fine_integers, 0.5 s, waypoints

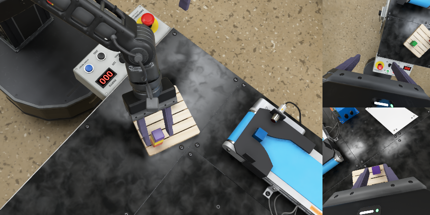R 707 -160 86, 45 -22 -86, -43 -90 0, 50. L 564 163 206, 0 0 -100, 0 -100 0, 110. Camera 797 -366 923, -14 30 -94, 77 63 8
70722,-16017,8558,28478,-6471,7723,5011,56368,16318,20591,-31415,3,32,11000

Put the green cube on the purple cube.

67675,-13135,12059,28519,-6359,7741,5311,56349,16311,20604,-31414,4,15,11000
